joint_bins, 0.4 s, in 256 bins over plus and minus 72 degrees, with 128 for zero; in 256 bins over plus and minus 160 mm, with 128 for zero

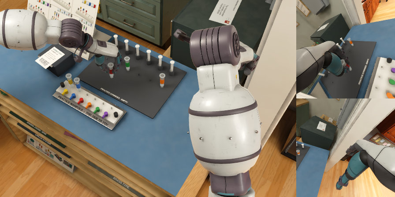R joints 114 31 -47 91 57 -109 42, 792 -155 490, 0 0 -100, 100 0 0, 119, tips 21 -14 152, 30 130 154, 6 130 155. L joints 131 69 -115 108 81 -44 21, 728 353 134, 1 0 -100, -92 38 -1, 6, tips 22 -45 153, 34 -72 155, 9 -72 154. Torso joints 470. Base. Camera 285 -440 1189, 36 44 -82, 76 -65 -2

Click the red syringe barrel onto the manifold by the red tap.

128 128 128 128 128 128 128 255 128 128 128 128 128 128 128 128 128 127 146 131 147 120 123 130 0 128 128 128 128 128 128 128 128 128 128 128 128 128
